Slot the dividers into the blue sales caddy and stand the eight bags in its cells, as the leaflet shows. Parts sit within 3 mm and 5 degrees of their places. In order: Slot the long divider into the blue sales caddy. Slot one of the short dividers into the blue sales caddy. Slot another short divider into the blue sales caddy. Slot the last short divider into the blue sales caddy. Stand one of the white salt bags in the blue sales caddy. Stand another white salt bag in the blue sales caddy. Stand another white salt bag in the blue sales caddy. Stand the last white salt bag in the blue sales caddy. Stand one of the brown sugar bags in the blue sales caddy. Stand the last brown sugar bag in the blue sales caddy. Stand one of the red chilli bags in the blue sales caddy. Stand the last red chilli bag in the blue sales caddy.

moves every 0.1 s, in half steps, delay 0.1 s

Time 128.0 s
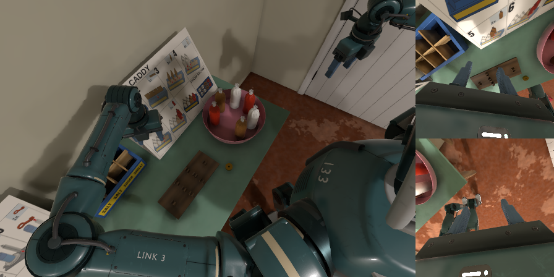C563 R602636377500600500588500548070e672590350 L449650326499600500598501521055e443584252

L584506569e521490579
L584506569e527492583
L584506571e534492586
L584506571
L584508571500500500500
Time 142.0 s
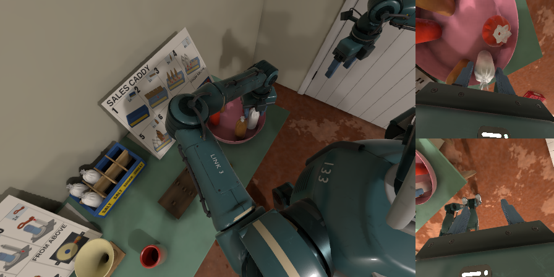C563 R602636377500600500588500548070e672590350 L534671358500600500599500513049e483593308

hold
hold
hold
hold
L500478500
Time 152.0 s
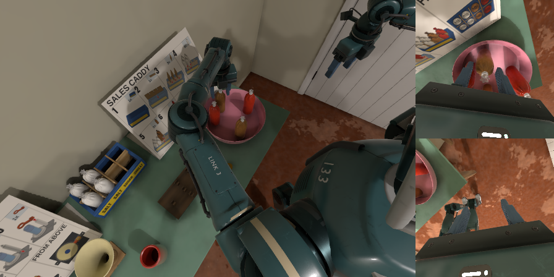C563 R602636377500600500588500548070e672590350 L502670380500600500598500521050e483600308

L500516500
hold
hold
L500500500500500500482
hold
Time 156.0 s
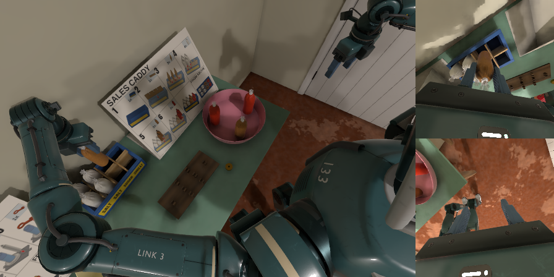C563 R602636377500600500588500548070e672590350 L397647309500600500598500521037e441592249

hold
hold
hold
hold
L500512502
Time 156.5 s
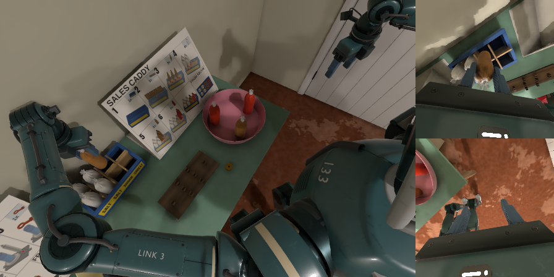C563 R602636377500600500588500548070e672590350 L397648309500600500598500521037e441592249

L500528502
L500552500
L500568500e500518502
L500574500
L500566500
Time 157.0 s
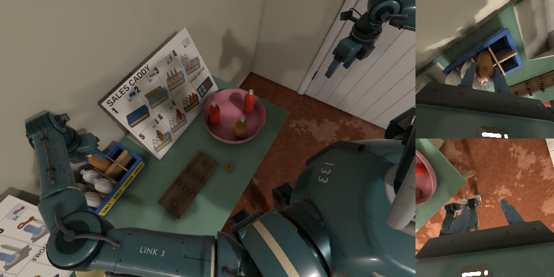C563 R602636377500600500588500548070e672590350 L397662309500600500598500521037e441597250

L500548500
L500526500
L502510500
hold
hold
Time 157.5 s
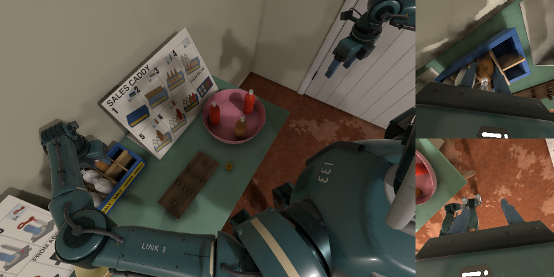C563 R603636377500600500588500548070e672590350 L397669309500600500598500521037e441600250

hold
L500502500500500500511
hold
hold
hold
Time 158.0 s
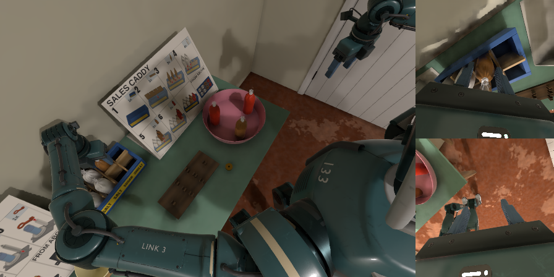C563 R602636377500600500588500548070e672590350 L397669309499600500598501521048e441600250

hold
hold
L500476500500500500507
L500452500
L502428500
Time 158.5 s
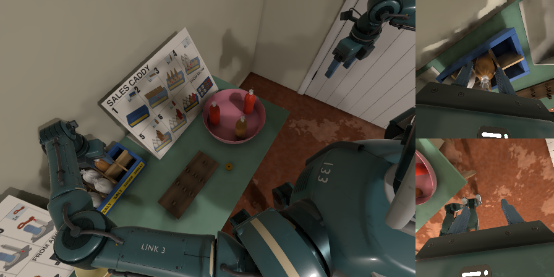C563 R602636377500600500588500548070e672590350 L397665309500600500598500521055e441598249

L508422502
L531440508e501470486
L558468515
L583490522
L599500527
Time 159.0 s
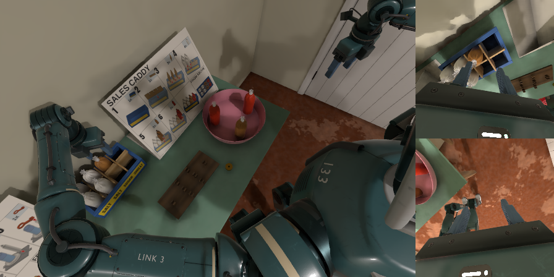C563 R602636377500600500588500548070e672590350 L411652313499600500598501521055e441593245

L608502531
L610502533
L610502533498500500500e503488519
L610504531
L610504531
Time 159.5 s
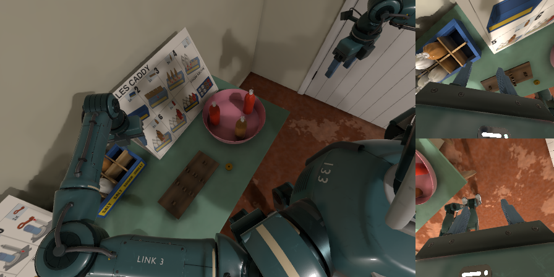C563 R602636377500600500588500548070e672590350 L437653321499600500598501521055e441591247

L610504531
L610502533
L608504531e511490549
L608504531e516484556
L608502531
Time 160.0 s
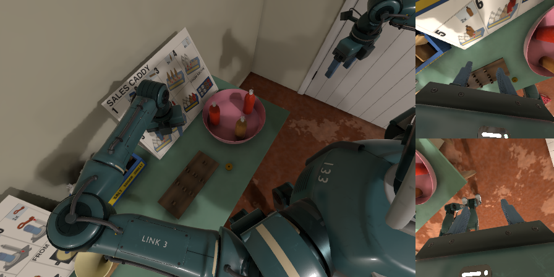C563 R602636377500600500588500548070e672590350 L466653330499600500598501521055e444589259

L610502531
L610504533
L610504531
L608502531e543490575
L608502531
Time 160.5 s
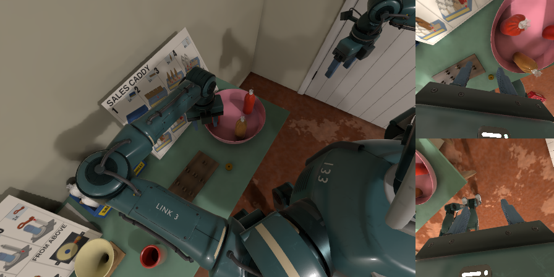C563 R602636377500600500588500548070e672590350 L495654339500600500598500521055e452588279

L606502533
L600502529
L589502525
L564502518500500500500
L539502511
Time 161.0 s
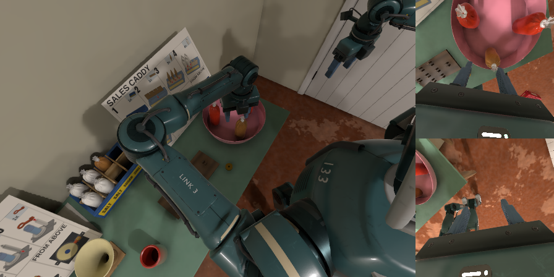C563 R603636377500600500588500548070e672590350 L519655346500600500598500521055e466588295

L517500505
hold
hold
hold
L502520498e502502502
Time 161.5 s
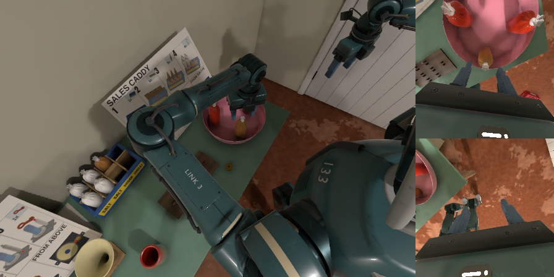C563 R602636377500600500588500548070e672590350 L521655347500600500598500521055e467588297

L505542497
L505560497
L502568498500500500495
L500556500
L500536500
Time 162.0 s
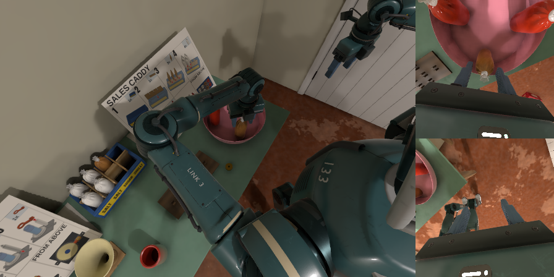C563 R602636377500600500588500548070e672590350 L522669346500600500598500521050e468595298

L500516500
L500506500
hold
L500500500500500498483
hold
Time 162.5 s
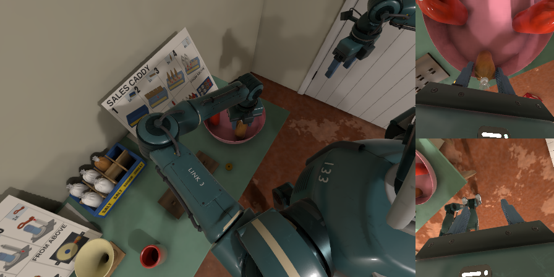C563 R602636377500600500588500548070e672590350 L522671346500600500598500521044e468596298

hold
hold
hold
hold
L498478500500500500493
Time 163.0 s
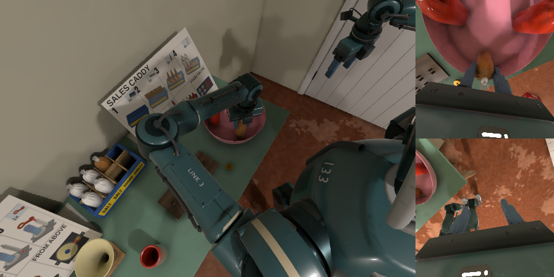C563 R602636377500600500588500548070e672590350 L522671346500600500598500521037e468596298

L494454497500500500504
L479426492e482458478
L460412484e470450464
L437418476e457454447
L419438468e449470435
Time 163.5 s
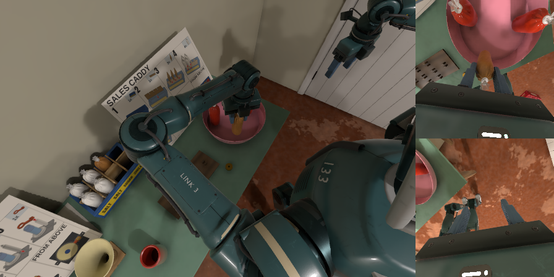C563 R603636377499600500588500548070e672590350 L514653343500600500598499521037e461586291

L405464463e445488426
L399482462e448498423
L397494462e454500422
L397498462
L398500460
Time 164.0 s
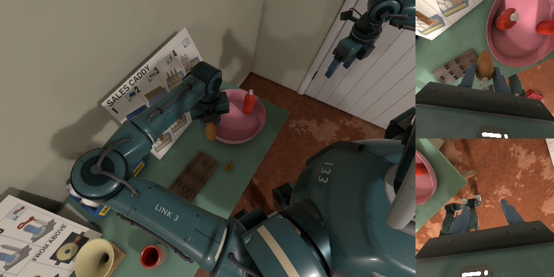C563 R602636377499600500588500548070e672590350 L488648333501600500598499521037e448585270

L396500460
L397500462
L397498462
L397498462e487506432
L397498462e490506435
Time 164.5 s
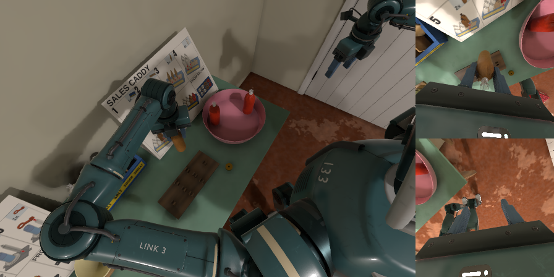C563 R602636377499600500588500548070e672590350 L460648322500600500598500521037e442589250

L398498460e493510442
L398500460e496510448
L397500462e498508457
L397498462e499510465
L397498462e500508469
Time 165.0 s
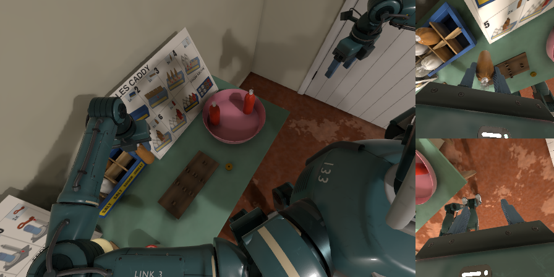C563 R602636377500600500588500548070e672590350 L433648311500600500598500521037e441592237

L397500462e499506482
L405500465502500500500e500502488
L418498470
L441498478
L464498487
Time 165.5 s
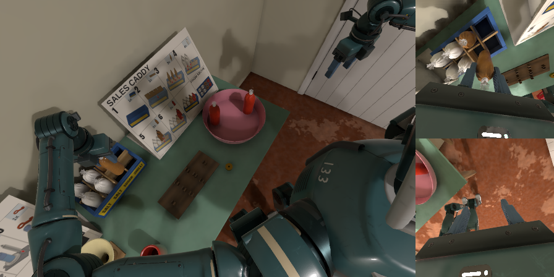C563 R602636377500600500588500548070e672590350 L410648302501600500598499521037e441593234

L485500495
hold
hold
hold
hold
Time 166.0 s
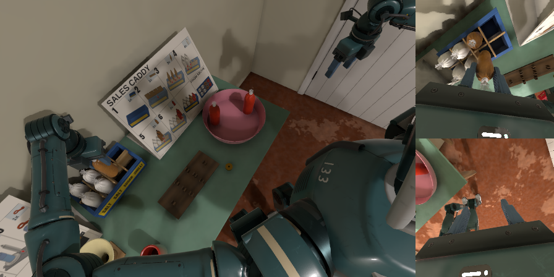C563 R602636377500600500588500548070e672590350 L408648301500600500598500521037e441593234

L502510500
L502526500
L502552500
L500570500500498500500
L500574500
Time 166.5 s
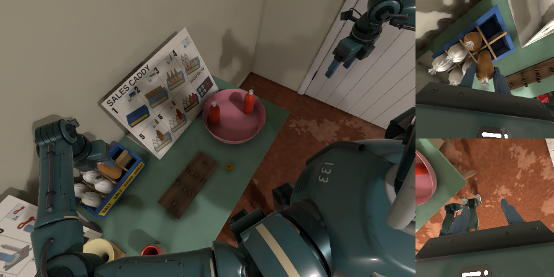C563 R602636377500600500588500548070e672590350 L409658301500600500598500522037e441596234

L500566500
L500546500
L500528500
hold
L500502500
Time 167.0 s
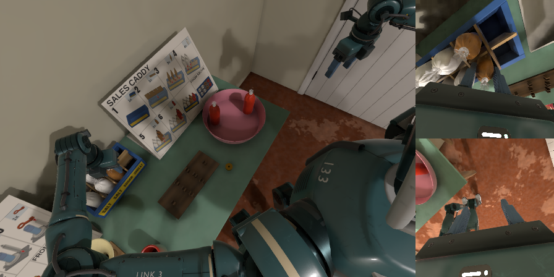C563 R602636377500600500588500548070e672590350 L409669301500600500598500522037e440599235

hold
hold
L500500500500500500511
hold
hold
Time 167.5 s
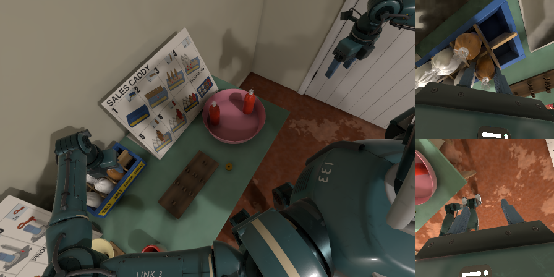C563 R602636377500600500588500548070e672590350 L409669301500600500598500522048e440599235

hold
hold
hold
Re500502500 L500478500500500500507e500486498
L500452500
